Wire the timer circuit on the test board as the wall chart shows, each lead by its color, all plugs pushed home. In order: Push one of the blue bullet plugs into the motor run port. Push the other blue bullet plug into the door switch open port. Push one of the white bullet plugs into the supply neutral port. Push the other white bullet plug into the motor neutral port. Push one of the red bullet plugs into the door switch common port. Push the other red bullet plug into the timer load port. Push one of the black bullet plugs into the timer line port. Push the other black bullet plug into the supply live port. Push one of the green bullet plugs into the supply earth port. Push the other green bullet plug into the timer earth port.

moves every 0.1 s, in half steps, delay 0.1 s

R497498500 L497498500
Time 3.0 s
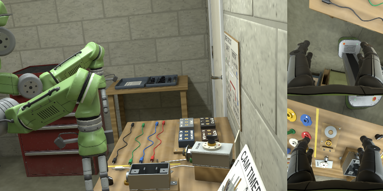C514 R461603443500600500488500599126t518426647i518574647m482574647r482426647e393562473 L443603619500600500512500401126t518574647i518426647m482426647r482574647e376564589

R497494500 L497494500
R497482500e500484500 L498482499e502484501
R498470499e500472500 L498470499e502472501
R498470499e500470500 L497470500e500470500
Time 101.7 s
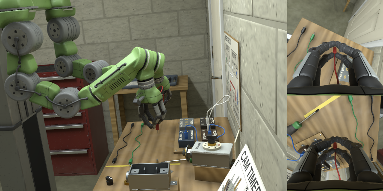C514 R502602549511599513417502556000t518495646i518505647m482507647r482491647e425574542 L512600612507583556594476524000t518505647i518495647m482491647r482507646e444560618

R524466518504518498500 L513470480470480490500
R533468517504518498500 L515474479472480491500
R540472517504518498500 L518476479473478490500
R544476515502518497500 L524480478471478489500
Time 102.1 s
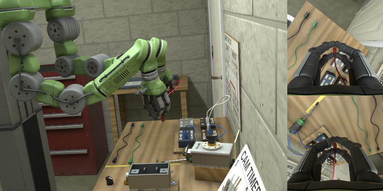C514 R509596553514598514426501567000t518495646i518505647m482507647r482491647e432571543 L515594607506592538587477543000t518505647i518495647m482491647r482507646e446554619

R546478512502518497500 L528482476471478489500
R546482512502518497500 L531484475471480489500
R548486513504518495500 L531488475473480490500
R548496513504518495500 L531490475471478489500
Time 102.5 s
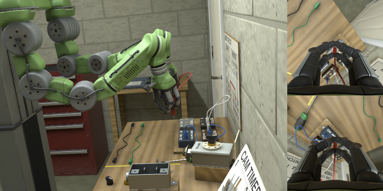C514 R519592555517597514435501576000t518495646i518505647m482507647r482491647e441569545 L522592601508598520577481560000t518505647i518495647m482491647r482507646e450552620

R543510512504516498500 L531492475471478489500
R532528511502514497500 L528502476471480489500
R520542510502512497500 L526512475471480489500
R510544507502508497500 L521536475471480489500
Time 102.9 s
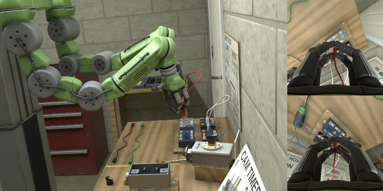C514 R527596557520597514443500582000t518495646i518505647m482507647r482491647e446571545 L528592596513599504567488573000t518505647i518495647m482491647r482507646e452553622

R506536505502506497500 L517556477473480490500
R504530505501504498500 L510564480477482491500
R502524504 L506554485483488493500
R500512503500502500500 L500532493491494496500
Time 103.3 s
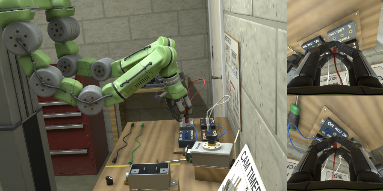C514 R529605559521597514446499584000t518495646i518505647m482507647r482491647e445575546 L532604590521597487555499584000t518505647i518495647m482491647r482507646e449562625

R500502500 L498510499
R498498499e488472499 L497500500e492458504
hold
Re487472500
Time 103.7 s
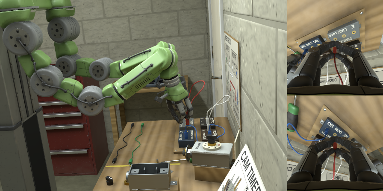C514 R529605559521597514447499585000t518495646i518505647m482507647r482491647e445575546 L533606590522597486554500584000t518505647i518495647m482491647r482507646e448558626

Re487472500
Re487472500
Re487472500
Re487472500
Re487472500 L498498499
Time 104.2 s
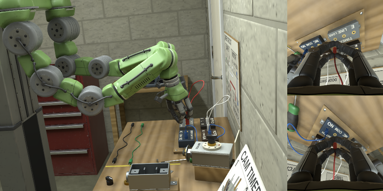C514 R529605559521597514447499585000t518495646i518505647m482507647r482491647e445575546 L533606590522597486554500584000t518505647i518495647m482491647r482507646e448558626

Re487472500
Re488474499
Re488474499
Re487472500
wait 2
R488514496502500494500
R480530490504500491500
R482532491
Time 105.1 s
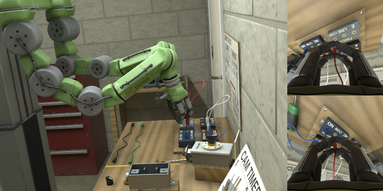C514 R528608558524596515447500585000t518495646i518505647m482507647r482491647e441578545 L533606589522597486554500584000t518505647i518495647m482491647r482507646e448558625

R492522497 L496498499
R497516500
R499514502
R499512502
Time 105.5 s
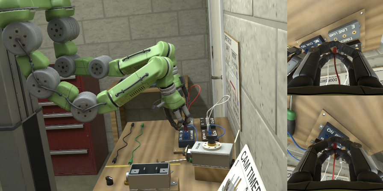C514 R527612557525596516447500585000t518495646i518505647m482507647r482491647e439580545 L532606589522597486554500584000t518505647i518495647m482491647r482507646e448558625

R497512500
R496514499
R496516499
R496512499
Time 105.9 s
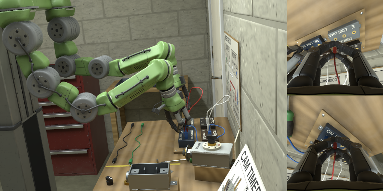C514 R527615557525595516447500585000t518495646i518505647m482507647r482491647e438581545 L532606589522597486554500584000t518505647i518495647m482491647r482507646e448558626

hold
hold
hold
hold
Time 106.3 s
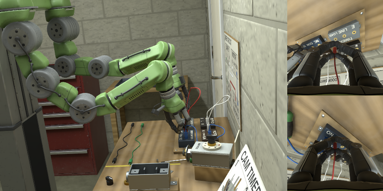C514 R527615557526595516447500585000t518495646i518505647m482507647r482491647e438581544 L532606589522597486554500584000t518505647i518495647m482491647r482507646e448558625

R494520501
R494530501
R493536500
R491538498
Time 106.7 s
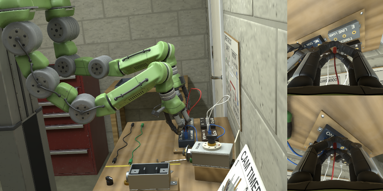C514 R527616557527595516447501585000t518495646i518505647m482507646r482491646e437582544 L532605589522597486554500584000t518505647i518495647m482491647r482507646e448558625

R491538498
hold
hold
R496522499t500512494i500482490m500482492r500519492
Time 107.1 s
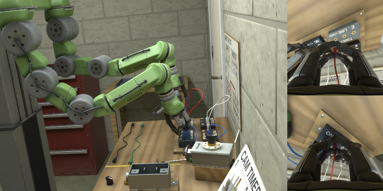C514 R527617557529594517447501585000t518495646i518505647m482507646r482491646e436582544 L532605590522597486554500584000t518505647i518495647m482491647r482507646e448558625

R497506500t500503497i500493495m500493496r500509496
R497500500t500493500i500506499m500505500r500497500
R496496502t500489500i500511500m500509501r500493501
R496490502m500509501r500492501
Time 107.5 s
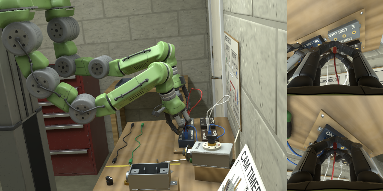C514 R527617557526595516447500585000t518492646i518507645m482509645r482490646e437582545 L533606589521597486554500584000t518505647i518495647m482491647r482507646e448558625

R493478500497498500500m500507501r500493501
R484456491492488504500m500503500r500497500
R473438483484478511500
R467436478480474513500r500501500
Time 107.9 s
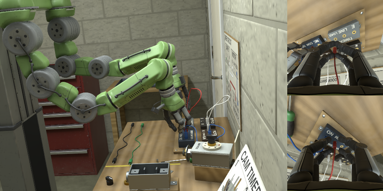C514 R525610556523596514442502582016t518484646i518516647m482517646r482483647e439578545 L532605589522597486554500584000t518505647i518495647m482491647r482507646e448558626

R457446478480472513500
R442466477480472513500
R431482476480472513500
R421496476479472515500
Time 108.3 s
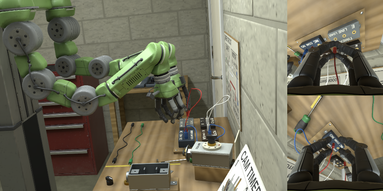C514 R516601551514599505429507570017t518484646i518516647m482517646r482483647e438574545 L533606589521597486554500584000t518505647i518495647m482491647r482507646e448558625

R416504475479472515500
R412510475479472515500
R412514475480472513500
R411516476480472513500
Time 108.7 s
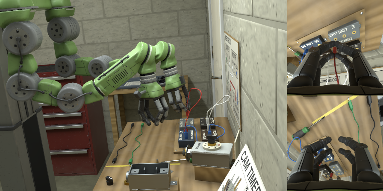C514 R497602545504599491414508551017t518484646i518516647m482517646r482484647e421570545 L532606589521597486554500584000t518505647i518495647m482491647r482507646e448558625

R411518476479472515500
R409518475479472515500
R408518477479472515500
R409518478479472515500
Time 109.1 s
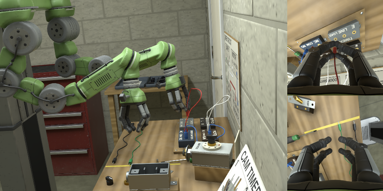C514 R479606540499597477405507531017t518484646i518516647m482517646r482484647e404569544 L532606589521597486554500584000t518505647i518495647m482491647r482507646e448558625

R414518479480474513500e421486489 Le501502498
R429514482484478511500e434494488
R447510488488484509500e454500491
R470506493494492505500e476502495
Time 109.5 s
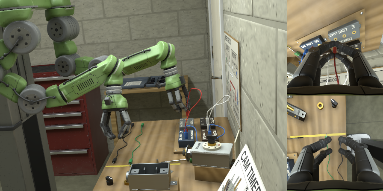C514 R463609535497594465401502514017t518484646i518516647m482517646r482484647e390568542 L532606589522597486554500584000t518505647i518495647m482491647r482507646e448559625

Re494498498
R497500500499500502500
hold
hold
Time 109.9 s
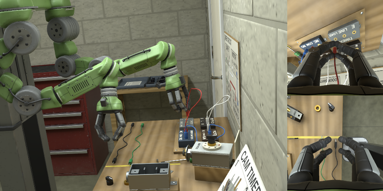C514 R460609535496593463401500512017t518484646i518516647m482517646r482484647e389568542 L532606589522597486554500584000t518505647i518495647m482491647r482507646e448559625

R497500500
hold
L495506504
L487522510
L485530514500500503500
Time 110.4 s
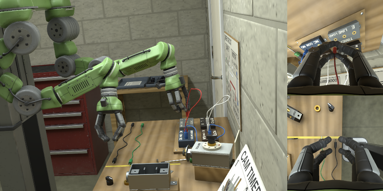C514 R460609535496593463401500512017t518484646i518516647m482517646r482484647e389568542 L532607590522597486554500584000t518505647i518495647m482491647r482507646e448559626

L491526508
L498518503
L497514500
L497512500
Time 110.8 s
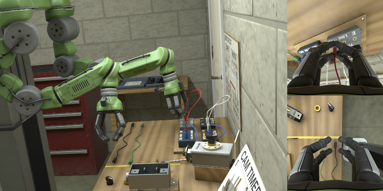C514 R460609535496593463401500512017t518484646i518516647m482517646r482484647e389568542 L530612591520597486554501584000t518505647i518495647m482491647r482507646e446562627

L498512499
L497512500
L496516502
L495518504m500521490
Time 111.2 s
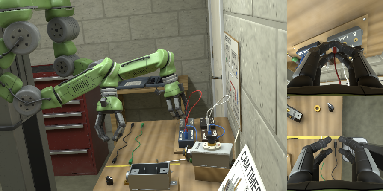C514 R460609535496593463401500512017t518484646i518516647m482517646r482484647e389568542 L530614591521597486554500584000t518505647i518495647m482491646r482507646e446562627

hold
hold
hold
hold
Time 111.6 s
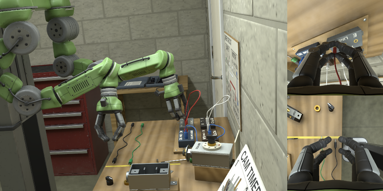C514 R460609535496593463401500512017t518484646i518516647m482517646r482484647e389568542 L530615591521597486554500584000t518505647i518495647m482491646r482507646e445563627

L496520502
L493530502
L492538504
L492538504
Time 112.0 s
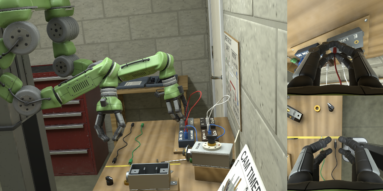C514 R460609535496593463401500512017t518484646i518516647m482517646r482484647e389568542 L530616591522596485554500584000t518505647i518495647m482491646r482507646e445564627

L492538504
hold
R504500501 Lr500479491
hold
L492534504t500486493i500522489m500520491
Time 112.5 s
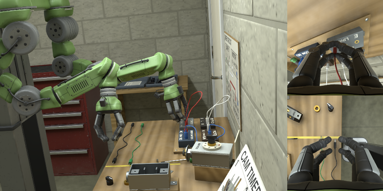C514 R460609535496593463401500512017t518484646i518516647m482517646r482484647e390568542 L530617591524596485554500584000t518505647i518495647m482492646r482508646e444565627

L495522504t500492495i500514492m500514494r500486494
L497508500t500503498i500500497m500501498r500498498
L497502500t500510500i500491500m500493501r500507501
L497496500t500510500i500489500m500492501r500509501
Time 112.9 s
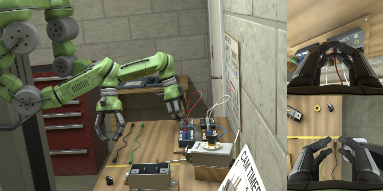C514 R460609535496593463401500512017t518484646i518516647m482517646r482484647e390568542 L530616591522596485554500584000t518506646i518495646m482491646r482508646e445564627

L497488500t500508501m500491501r500509501
L496478502502502501500m500495501r500505501
L484456511506514502500m500499500r500501500
R497502500498500499500 L473438523509528504500
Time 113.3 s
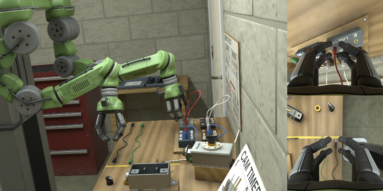C514 R460609535496593463401500512017t518484646i518516647m482517646r482484647e389568542 L530614591520597487556500583016t518516646i518484646m482483647r482517647e446562627

R498510506486500499500 L465438531512534507500
R499516512471502499500 L458450536514536508500
R499520514464502498500 L448468544514536508500
R499522512464500495500 L440484550512536507500
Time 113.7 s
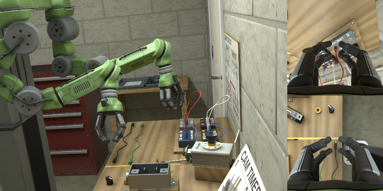C514 R460611536496587451401502512017t518484646i518516647m482517646r482484647e391569542 L522602598514599491574496567017t518516646i518484646m482483647r482517646e442558629

R499522512465500497500 L434498556512536507500e457514521
R498524513464502498500 L432504559514538508500e457528521
R499524514464502498500 L429510559515538506500e453528520
R500526513464500501500 L429514559514536508500e447518521
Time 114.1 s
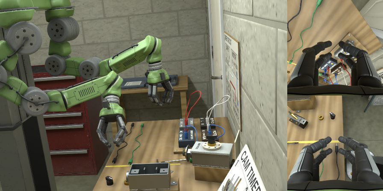C514 R460616538497571430401507512017t518484646i518516647m482517646r482484647e397570544 L509602610508600497589494545017t518516646i518484646m482483647r482517646e432562634

R500526513466500505500 L429514559514536508500e443514520
R499530512467500511500 L426516560514536508500e440516520
R502530511468500513500 L426518560514536508500
R501528508471500516500 L426518560514536508500
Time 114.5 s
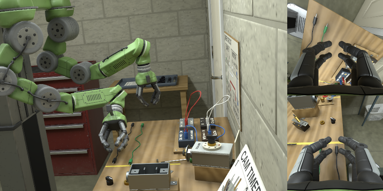C514 R461621539494553416401506511017t518484646i518516647m482517646r482484647e403569549 L496604621505600504597494523017t518516646i518484646m482483647r482517646e422565637

R499518504483500510500 L427516558514536508500
R497506500495500504500 L428516556514534508500
L436512547512530507500
L449510535511524506500
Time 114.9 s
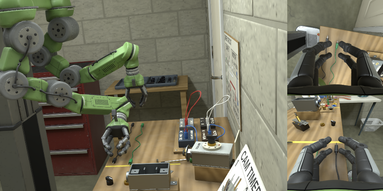C514 R461624541491540409401500510017t518484646i518516647m482517646r482484647e411567555 L480608634503599513600498494017t518516646i518484646m482483647r482517646e405569641

L471506519
L490502507503504502500
hold
R500500500 L500500500500500500500
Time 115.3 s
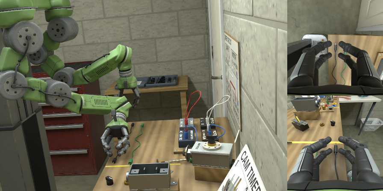C514 R461624540491541409401500510017t518484646i518516647m482517646r482484647e411567555 L475609638502599517599500486017t518516646i518484646m482483647r482517646e402570642

hold
hold
hold
hold
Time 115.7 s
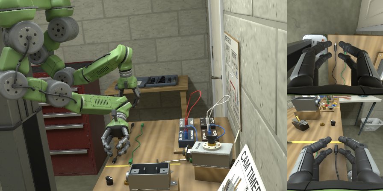C514 R461624540491541409401500510017t518484646i518516647m482517646r482484647e411567555 L475609638502599517599500486017t518516646i518484646m482483647r482517646e402570642

R498500499
hold
R497500498
hold
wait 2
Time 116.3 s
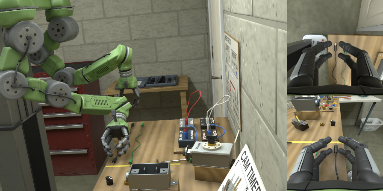C514 R461624540491541409401500510017t518484646i518516647m482517646r482484647e411567555 L475609638502599517599500486017t518516646i518484646m482483647r482517646e402570642

R497512500e506500505
R497524500500502500500e510504507
R497522500
R497512500
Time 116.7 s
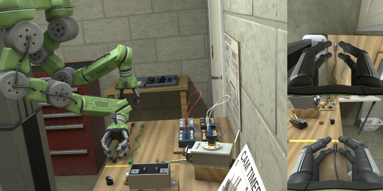C514 R461628540490540409401500511017t518484646i518516647m482517646r482484647e412568556 L475609638502599517599500486017t518516646i518484646m482483647r482517646e402570642

hold
R497504500m500499500
Rt500504500i500495500m500496500r500505500
hold
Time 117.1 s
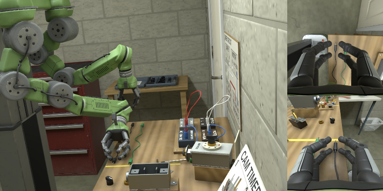C514 R461628540490540409401500511016t518484646i518516647m482517646r482484647e412568556 L475609638502599517599500486017t518516646i518484646m482483647r482517646e402570642

Rt500504500i500495500
Rt500505500i500495500m500495500r500507499
Ri500495500m500495500r500507499
Rt500504500i500495500m500495500
